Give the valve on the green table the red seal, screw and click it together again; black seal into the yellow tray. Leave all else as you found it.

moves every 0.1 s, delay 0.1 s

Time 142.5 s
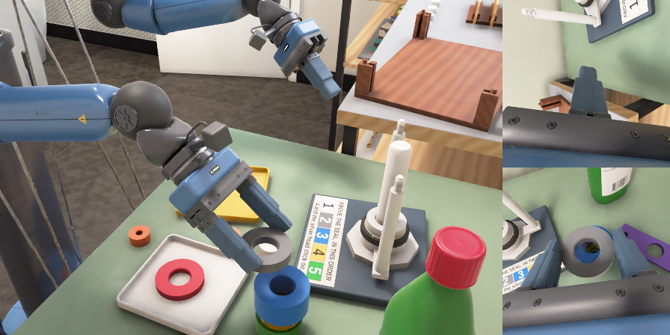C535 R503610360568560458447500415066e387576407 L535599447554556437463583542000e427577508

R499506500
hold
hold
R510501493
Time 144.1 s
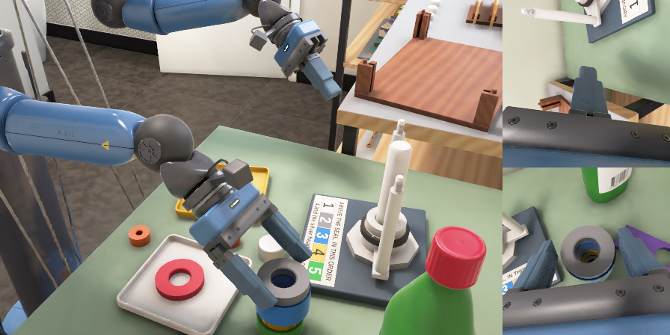C535 R509618356567560456445500416080e394577405 L535599447554556437463583542000e427577508

hold
R500488500
R500476503500499500490
R502476519500496500500
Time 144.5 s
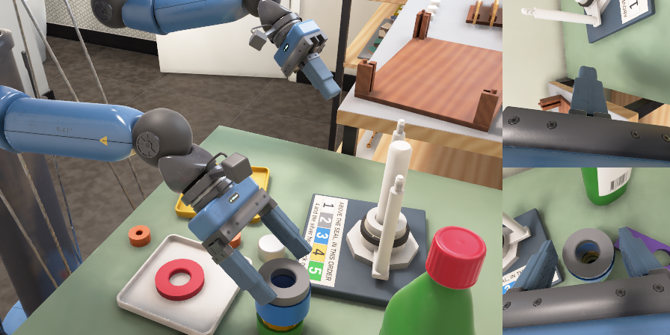C535 R509612356567560457446500416080e393577406 L535599447554556437463583542000e427577508

R507482537500493500500
R517490544500491499500
R527498544500491499500
R533505542500491500500
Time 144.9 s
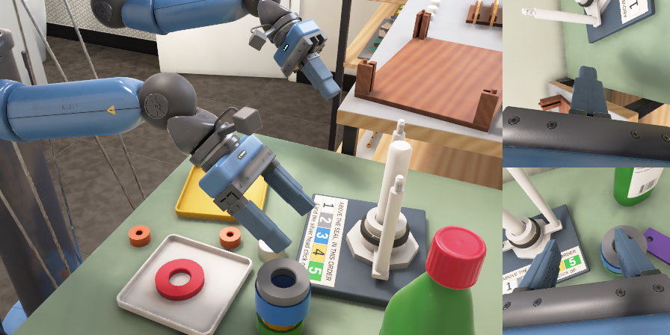C535 R516608374572560465456500410070e395577405 L535599447554556437463583542000e427577508

R536510539500491500500
R537514535500491500500
R537518531501491500500
R533523523501492500500
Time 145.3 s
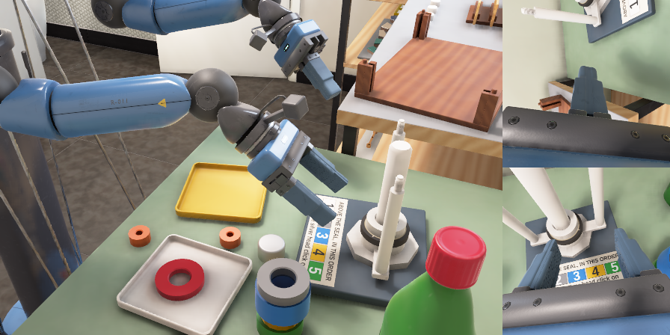C535 R532614390576560475468500405070e408576405 L535599447554556437463583542000e427577508

R526525514500493500500
R514516505
R504505500
hold
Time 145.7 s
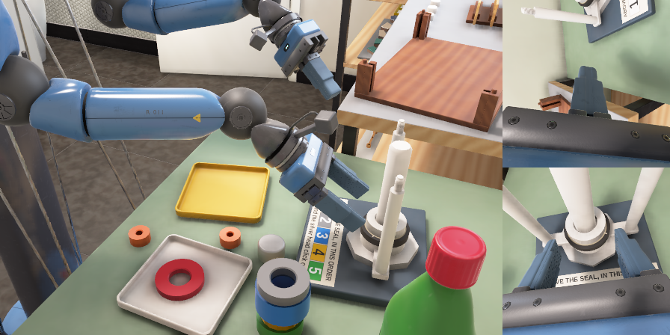C535 R540621394577560479474499403070e415575405 L535600447554556437463583542000e427577508

hold
hold
hold
R514505496501499500500
